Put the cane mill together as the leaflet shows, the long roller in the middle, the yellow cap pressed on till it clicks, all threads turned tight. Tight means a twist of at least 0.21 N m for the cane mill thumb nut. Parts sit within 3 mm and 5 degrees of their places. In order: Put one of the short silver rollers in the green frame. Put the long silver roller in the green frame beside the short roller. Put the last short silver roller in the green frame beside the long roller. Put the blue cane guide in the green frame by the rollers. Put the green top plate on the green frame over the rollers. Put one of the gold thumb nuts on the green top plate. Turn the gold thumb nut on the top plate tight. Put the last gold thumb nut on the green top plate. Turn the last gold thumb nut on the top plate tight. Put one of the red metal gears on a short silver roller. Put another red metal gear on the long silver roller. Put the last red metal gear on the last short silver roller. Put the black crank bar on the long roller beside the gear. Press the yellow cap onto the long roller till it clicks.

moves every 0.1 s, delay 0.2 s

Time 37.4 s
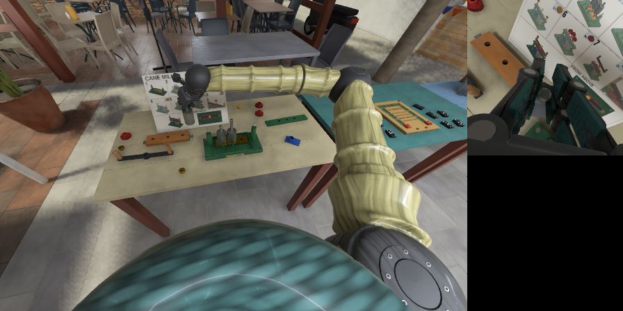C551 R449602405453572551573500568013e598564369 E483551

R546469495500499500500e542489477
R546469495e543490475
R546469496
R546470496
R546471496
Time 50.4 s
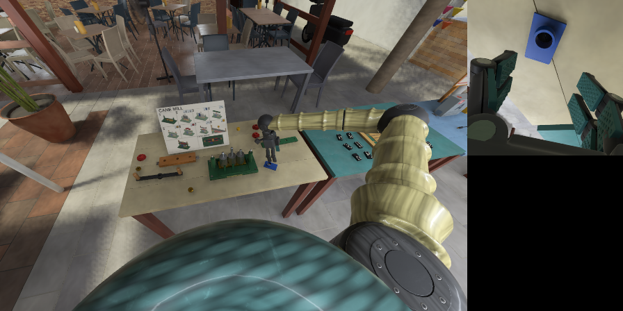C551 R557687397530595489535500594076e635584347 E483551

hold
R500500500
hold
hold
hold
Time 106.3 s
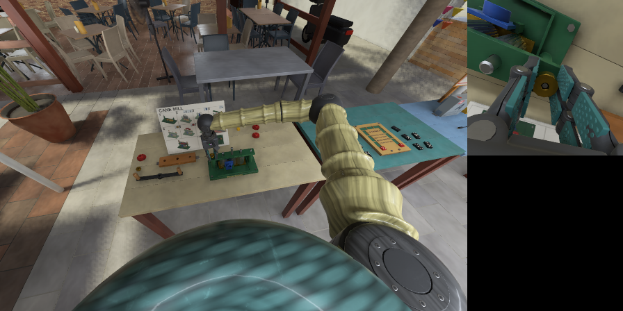C551 R469678390500600500401500488025e584592373 E483551

R500501499500520500500
R499501499500518501500
R499501499500518501500e501505499
R500501499500518501500
R500501499500526501500e503507498
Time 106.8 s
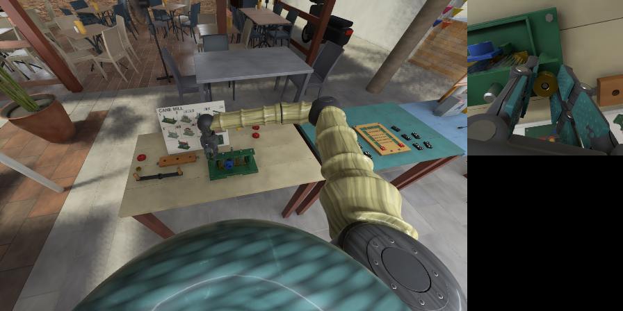C551 R469678390500600500406500534025e584593373 E483551

R499501499500540501500
R499501499500549501500e502510498
R499501499500552501500
R499501499500552501500e503511497
R499501499500552501500
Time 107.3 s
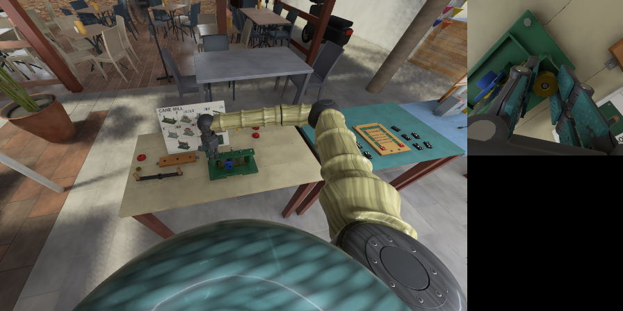C551 R469677390500600500446500584025e585596372 E483551

R499501499500552501500e503511497
R499501499500553501500
R499501499500553500500e502512497
R499501499500552500500
R499501499501552501500
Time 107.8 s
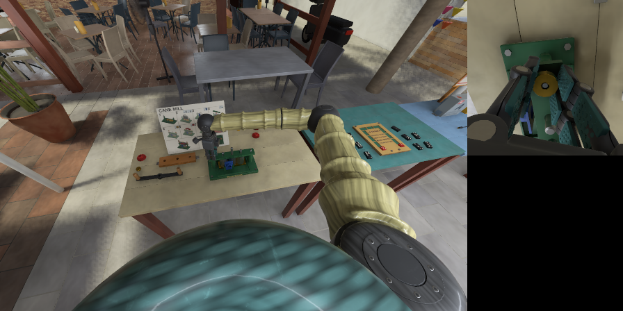C551 R469678390500600500538500592025e586602371 E483551

R499501499500553501500e502511497
R499501499500553500500
R499501499500552500500e501511497
R499501499500552501500
R499501499500552501500e501513496
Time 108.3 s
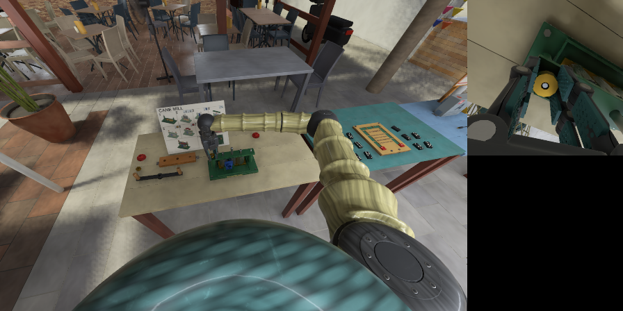C551 R469677390500600500598500521025e586606370 E483551

R499501499500553501500
R499501499500552501500e500513496
R499501499500552501500
R499501499500547501500e501514495
R499501499500540501500
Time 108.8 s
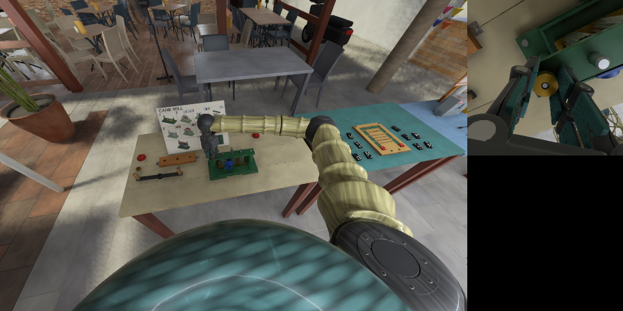C551 R469678390500600500574500432025e586612368 E483551

R499501499500527501500
R499501499500512500500
hold
hold
R500500500500500500500
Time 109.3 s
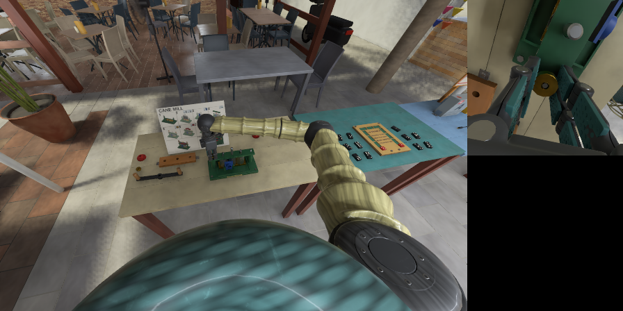C551 R469678390500600500533500406025e586615367 E483551

hold
hold
hold
R499500500500500500514
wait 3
R500500499500499500500
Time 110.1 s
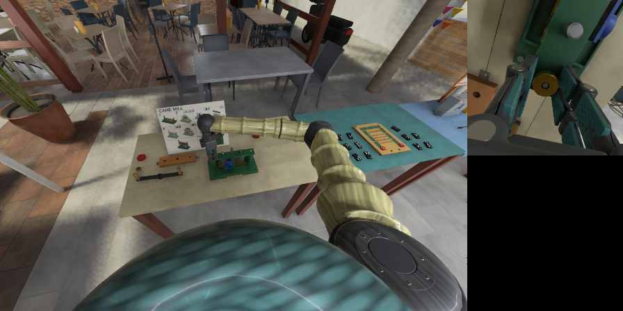C551 R469678391500600500533500406039e586615367 E483551

R500501499500493500500
R500502499500485500500
R500502499501470500500
R500502500501457500500e501492502
R501502501500450500500
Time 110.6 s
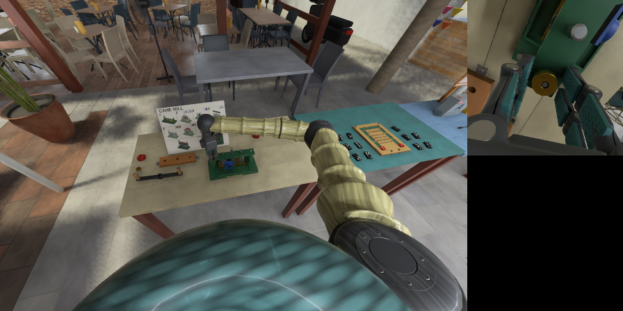C551 R468678390500600500548500412039e586613368 E483551

R501502501500449500500e501490503
R500502501500449500500
R500502501500449500500e500490503
R500502501500449500500
R500502501501449500500e501491502
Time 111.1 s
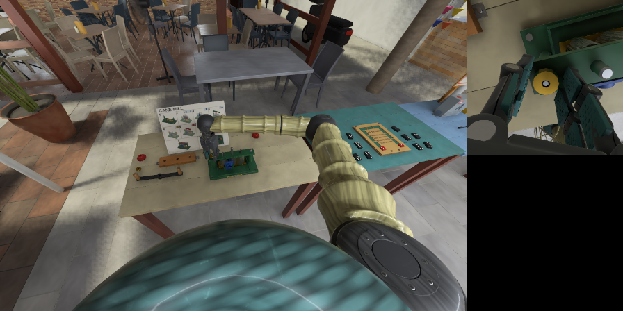C551 R468678390500600500599500486039e586607370 E483551

R500502500501448500500
R500502500500448500500e502494501
R500502500500449500500
R501502499500449500500
R501502499500449499500e499492502
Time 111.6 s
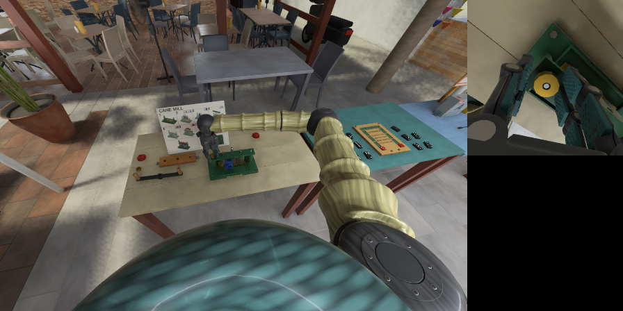C551 R468678390500600500568500573039e586602371 E483551

R500502500500449499500
R500502500500449500500e498492502
R501502500500450500500
R502502500500449500500e500494501
R501502502501449500500
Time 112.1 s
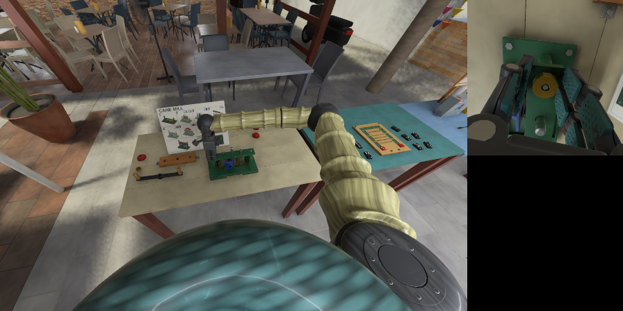C551 R468678390500600500480500598039e585597372 E483551

R500502502501449500500e500495501
R500502501501449499500
R500502500500449499500
R500502501500449500500e500493501
R501502501500449500500
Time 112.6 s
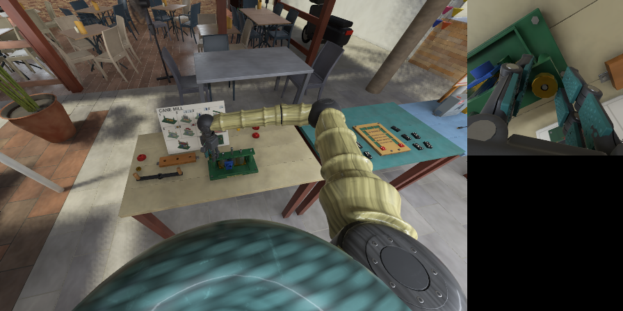C551 R468678390500600500409500540039e584592374 E483551

R501502502500449500500e501497500
R499502502500449500500
R499502501500454500500
R500502500501463500461
R500502499501475500500e501499500
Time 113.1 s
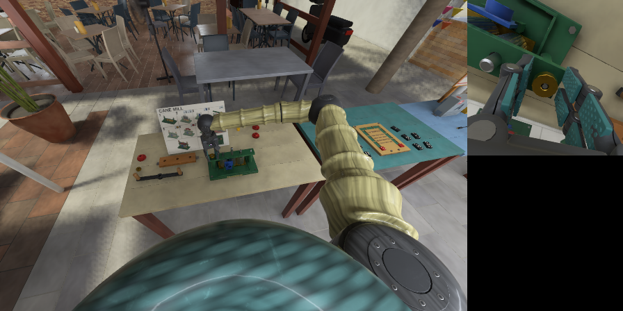C551 R468678390500600500414500449039e583589374 E483551

R501502499500487500500
hold
R500502499500499500500
hold
hold
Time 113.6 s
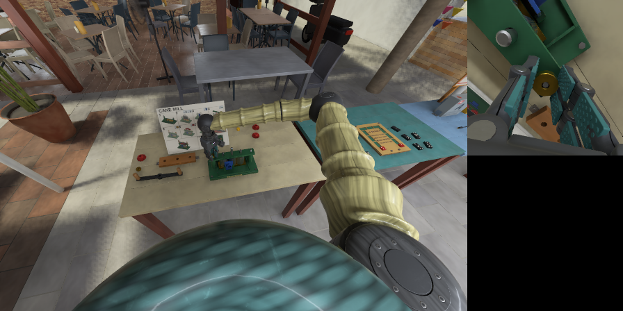C551 R468678390499600500434500425027e583588374 E483551

R500502499500509500500
R500502499500519500500
R500502499500533500500e501506499
R500502499500545500500
R500502499500550500500e501508499
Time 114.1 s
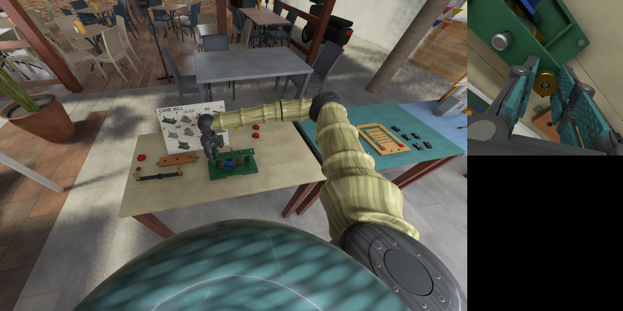C551 R469678391500600500421500438027e584589374 E483551

R499502499500551501500
R499502499500541501500e503509498
R499502499500527500500
R499502499500520501500
R499502499500518501500
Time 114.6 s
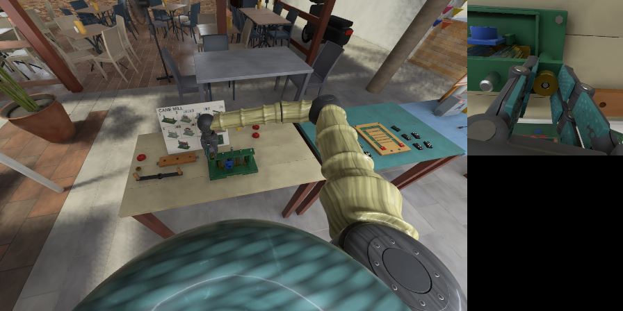C551 R469678390500600500401500514027e584592373 E483551

R499502499500518501500
R499502499500519501500
R499502499500527501500e503508498
R499502499500541501500
R499502499500549501500e502509498
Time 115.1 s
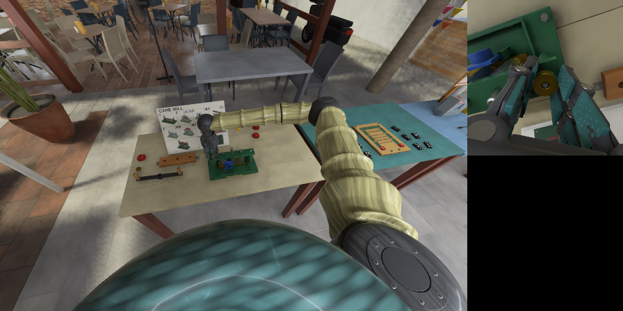C551 R469678390500600500412500547027e584594373 E483551

R499502499500551501500
R499502499500552501500e503512497
R499502499501552501500
R499502499501552501500
R499502499500553501500e502512497
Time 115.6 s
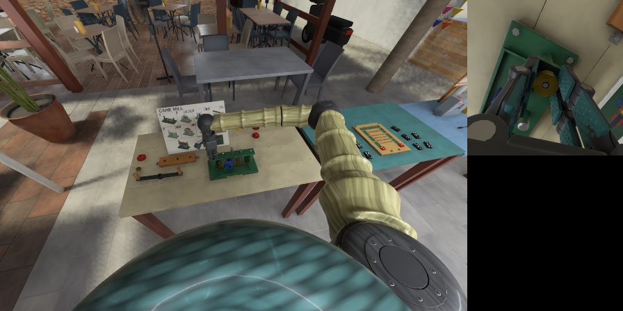C551 R469678390500600500481500598027e585598372 E483551

R499502499500552500500
R499502499500551500500e502512497
R499502499500550500500
R499502499501544500500
R499502500501536500500e500508498
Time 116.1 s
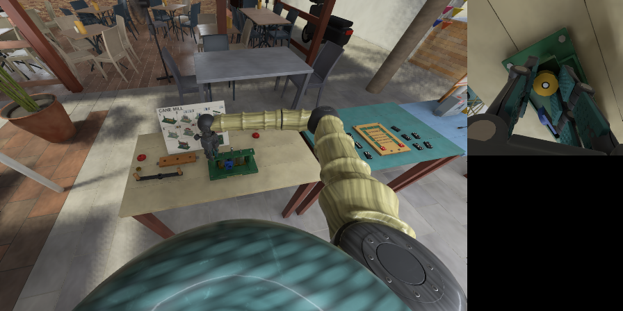C551 R469678390500600500569500573027e586603371 E483551

R499502500501527500500
R499502500501522500500
R499502500500519500500
R499502500500517501500
R499502500501513500500
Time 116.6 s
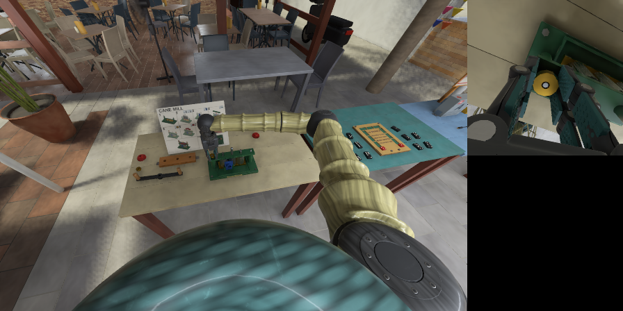C551 R469678390500600500596500526027e586605370 E483551

R500502500501509500500
R499502500500507501500
R499502500500507501500e502506498
R500502500500508501500
R500502500500507501500
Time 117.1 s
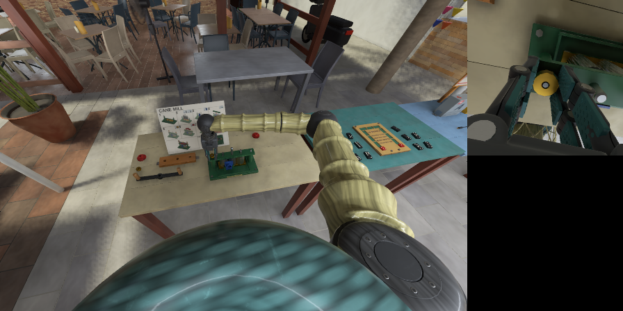C551 R469678390500600500600500509027e586606370 E483551

R500502499500507500500
R499502499500507500500
R499502499500507501500
R500502499500507501500
R500502499500507500500
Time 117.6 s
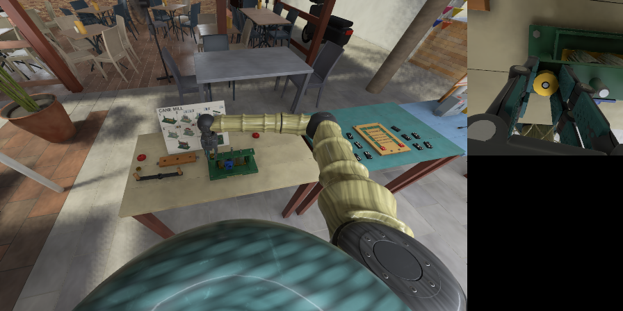C551 R469678390500600500600500497027e586607370 E483551

R500502499500508500500
R500502499500512501500
R500502499500516501500e501506498
R500502499501518500500
R500502499501519500500
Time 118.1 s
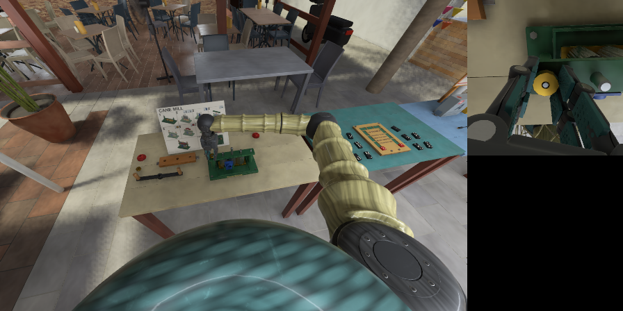C551 R469678390500600500598500482027e586608370 E483551

R500502499500519501500
R500502499500518501500e502508497
R500500500500496500500
hold
hold
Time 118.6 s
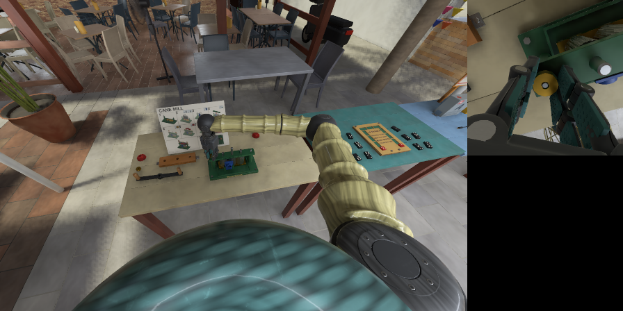C551 R469678390500600500589500455026e586609369 E483551

hold
hold
R499500499500503500500
R499500499500506500500
R499500499500505500500
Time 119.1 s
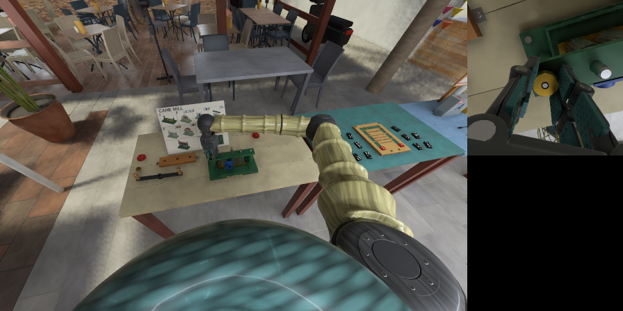C551 R469678390500600500593500462025e586609369 E483551

hold
hold
R499500499500504500500
R499500499500507500500
hold
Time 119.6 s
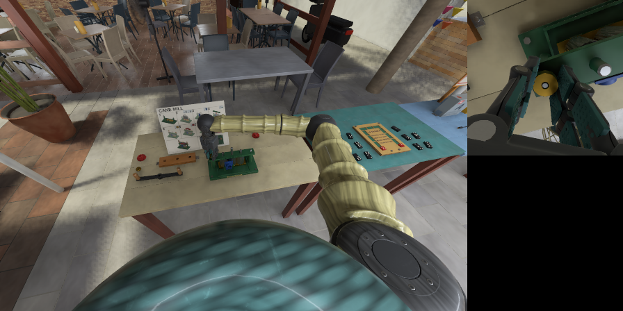C551 R469678390500600500590500455025e586609369 E483551

hold
R499500499500504500500
R499500499500507500500
hold
R499500499500502500500
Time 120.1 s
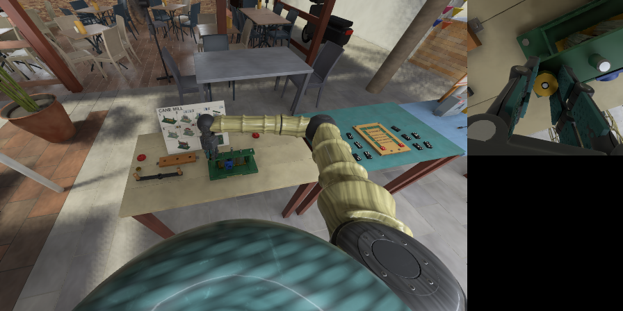C551 R469678390500600500586500449025e586609369 E483551

hold
hold
R499500499500508500500
R499500499500515500500
R499500499500518500500
R499500499500519501500
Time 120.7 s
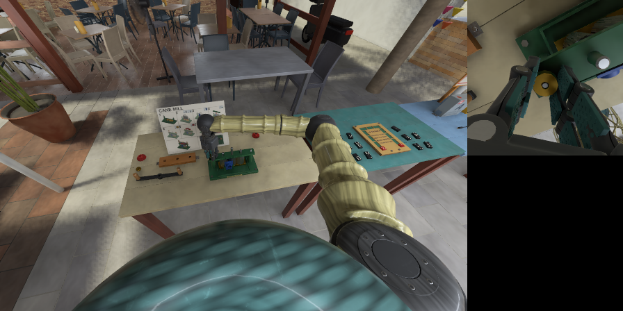C551 R469678390501600500582500442025e586610369 E483551

R499500499500519501500
R499500499500518500500e500507498
R499500499500514500500
R499500499500509500500
R499500499500507500500
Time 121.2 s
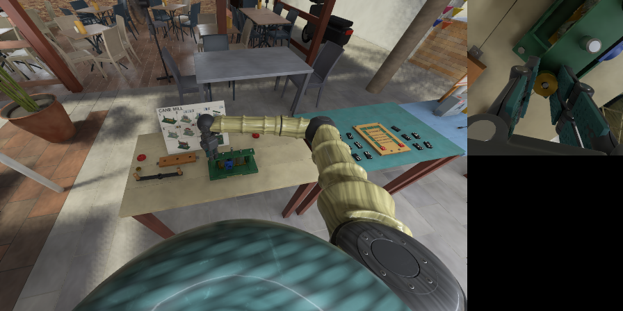C551 R469678390501600500560500420025e586612368 E483551

R499500499500507500500
R500500500500499500500
hold
hold
hold
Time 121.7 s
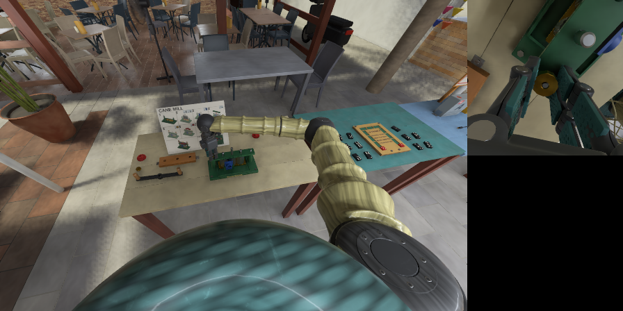C551 R469678390501600500556500417025e586612368 E483551

hold
R499500500500503500500
R499500500500506500500
R499500500500506500500
hold
hold
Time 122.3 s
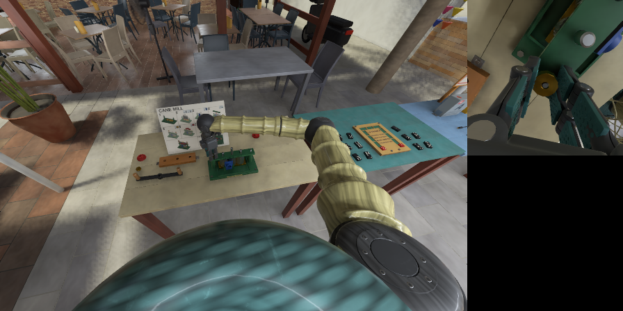C551 R469678390501600500552500415025e586612368 E483551

R500500500500501500519
hold
hold
hold
R499498499
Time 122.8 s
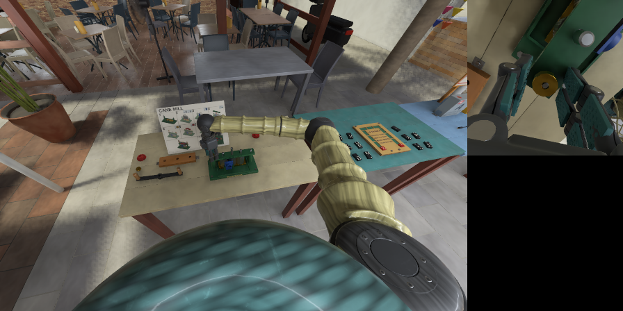C551 R469678390501600500551500414044e586612368 E483551

R499491499
R500483500
R500481500
R500484499
R500490500
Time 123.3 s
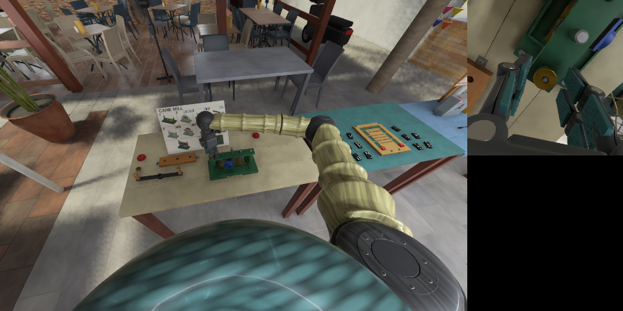C551 R469672390501600500551500414044e586609369 E483551

hold
hold
hold
B503500505
B510500519
R497501500 B519501536
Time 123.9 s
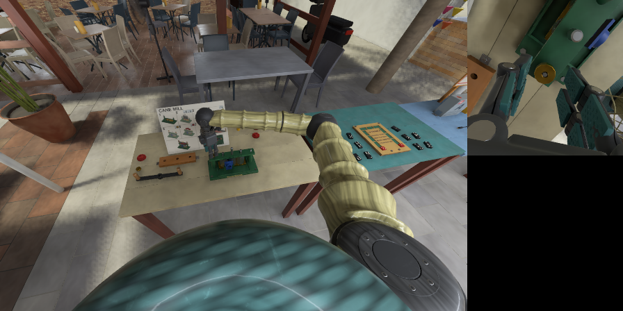C551 R469670390501600500551500414044e585608370 E483551

Re497503500 B525501549
B527501552
B525501547
B518501534
B509500517
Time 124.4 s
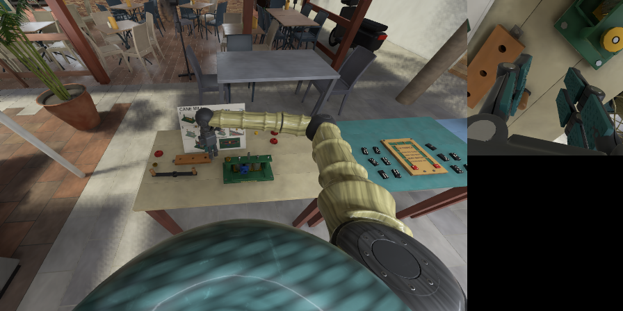C551 R468670390501600500551499414044e584609371 E483551

R502499499
hold
hold
hold
E498500
